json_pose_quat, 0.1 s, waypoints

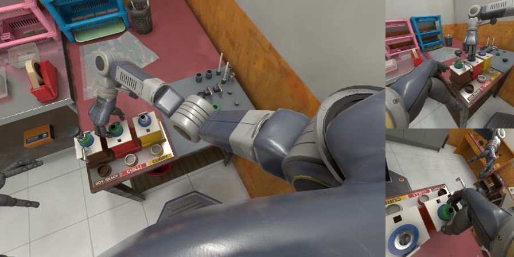R 477 131 149, -1 -1 -100, -58 82 0, 59, tips 11 5 124, 24 78 125, 6 79 125, -10 40 66, -21 39 60. L 350 374 191, 4 -61 -79, -92 28 -26, 96, tips 15 12 123, 21 -106 124, 4 -106 125, -13 -107 122, -28 -104 102. Base. Head -22 64. Camera 93 -21 763, 40 -16 -90, -37 -93 0
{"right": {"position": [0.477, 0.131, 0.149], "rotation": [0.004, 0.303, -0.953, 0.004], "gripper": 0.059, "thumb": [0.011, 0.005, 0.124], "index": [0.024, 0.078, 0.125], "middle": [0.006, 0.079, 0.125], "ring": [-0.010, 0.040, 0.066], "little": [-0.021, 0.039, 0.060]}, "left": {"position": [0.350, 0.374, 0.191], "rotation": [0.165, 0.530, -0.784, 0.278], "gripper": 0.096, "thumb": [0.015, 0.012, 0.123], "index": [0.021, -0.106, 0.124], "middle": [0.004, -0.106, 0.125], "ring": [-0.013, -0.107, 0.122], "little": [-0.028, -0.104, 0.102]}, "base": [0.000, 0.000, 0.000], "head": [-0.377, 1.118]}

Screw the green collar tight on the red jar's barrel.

{"right": {"position": [0.475, 0.132, 0.151], "rotation": [0.004, 0.334, -0.943, 0.006], "gripper": 0.049, "thumb": [0.015, 0.014, 0.125], "index": [0.023, 0.079, 0.126], "middle": [0.007, 0.079, 0.125], "ring": [-0.010, 0.040, 0.065], "little": [-0.021, 0.039, 0.059]}, "left": {"position": [0.350, 0.374, 0.192], "rotation": [0.164, 0.530, -0.784, 0.278]}, "head": [-0.372, 1.115]}
